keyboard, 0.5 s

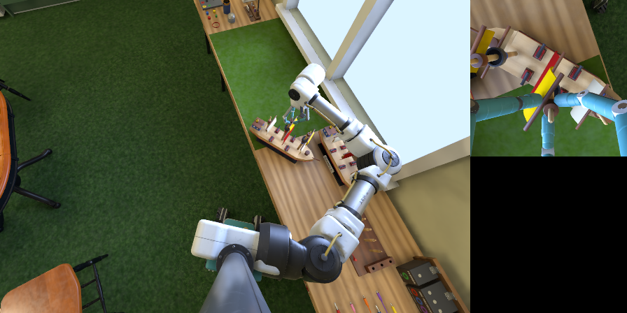R 272 898 532, 1 100 -2, -83 2 56, 17, tips 0 -15 198, 12 8 199, -14 7 199. Base. Camera 1194, 0 93 36, 100 0 0

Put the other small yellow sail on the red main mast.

> z6 thumb 0 -7 1 index 8 4 2 middle -8 5 2
